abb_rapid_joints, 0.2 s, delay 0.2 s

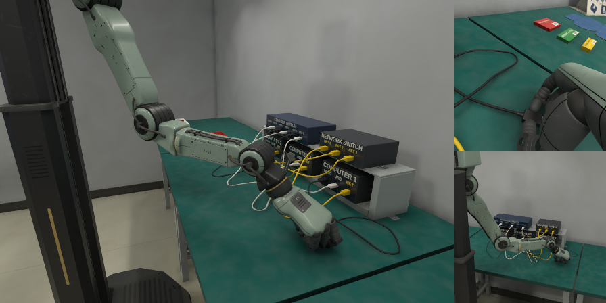R joints 49 21 65 5 -46 25, 556 -462 797, 31 15 -94, 36 -93 -3, 6, tips 23 39 128, 24 73 130, 8 54 76, -13 52 67. Torso joints 720. Base. Camera 181 -923 1211, 28 91 -30, 95 -30 -2
MoveAbsJ [48.6,21.0,65.3,4.6,-46.5,25.2], vmax, fine, tool0;
g_MoveTo 5.8;
Set_thumb [22.6,38.6,127.7];
Set_index [24.0,72.9,129.8];
Set_middle [8.1,54.1,75.7];
Set_ring [-13.4,51.5,67.3];
Set_torso [720.5];
Set_base [0.0,0.0,0.0];

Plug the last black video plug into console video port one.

MoveAbsJ [47.5,17.0,74.6,-2.7,-51.9,37.0], vmax, fine, tool0;
g_MoveTo 0.0;
Set_thumb [23.6,47.6,124.3];
Set_index [25.9,63.3,125.7];
Set_middle [8.0,54.2,75.6];
Set_ring [-13.4,51.6,67.1];
